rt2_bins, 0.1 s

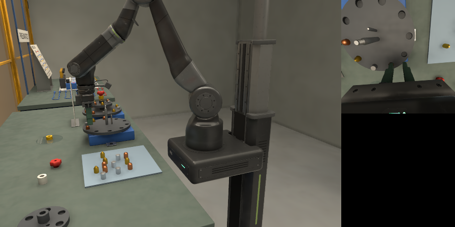R 467 -237 99, 0 0 -100, 0 100 0, 24. Base. Camera 503 847 417, -33 -90 -27, -94 34 -2

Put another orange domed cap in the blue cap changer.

0 120 145 127 128 128 128 189 128 128 128
